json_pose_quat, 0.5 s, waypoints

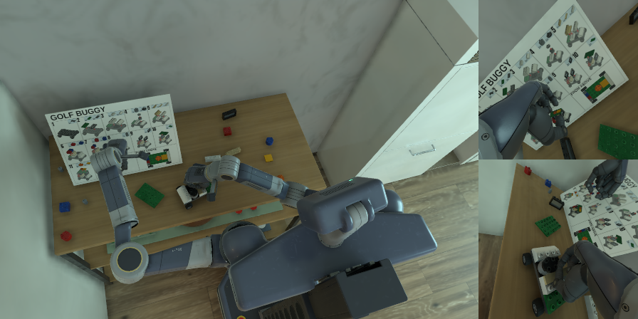R 402 276 52, 0 0 -100, 53 85 0, 0, tips 16 41 105, 19 51 107, 7 45 63, -10 43 56, -22 41 51. L 523 501 151, 0 0 -100, -99 12 0, 11, tips 17 -29 107, 18 -65 108, 6 -43 74, -10 -40 66, -22 -39 59. Base. Camera -117 363 1268, 43 -20 -88, -28 -96 9
{"right": {"position": [0.402, 0.276, 0.052], "rotation": [0.000, 0.276, 0.961, 0.001], "gripper": 0.000, "thumb": [0.016, 0.041, 0.105], "index": [0.019, 0.051, 0.107], "middle": [0.007, 0.045, 0.063], "ring": [-0.010, 0.043, 0.056], "little": [-0.022, 0.041, 0.051]}, "left": {"position": [0.523, 0.501, 0.151], "rotation": [0.001, 0.665, -0.747, 0.001], "gripper": 0.011, "thumb": [0.017, -0.029, 0.107], "index": [0.018, -0.065, 0.108], "middle": [0.006, -0.043, 0.074], "ring": [-0.010, -0.040, 0.066], "little": [-0.022, -0.039, 0.059]}, "base": [0.000, 0.000, 0.000]}

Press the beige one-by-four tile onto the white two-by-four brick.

{"right": {"position": [0.402, 0.276, 0.053], "rotation": [0.000, 0.276, 0.961, -0.001], "thumb": [0.019, 0.052, 0.100], "index": [0.021, 0.040, 0.100]}, "left": {"middle": [0.006, -0.044, 0.075], "ring": [-0.010, -0.040, 0.065], "little": [-0.021, -0.039, 0.059]}, "base": [0.000, 0.000, 0.001]}
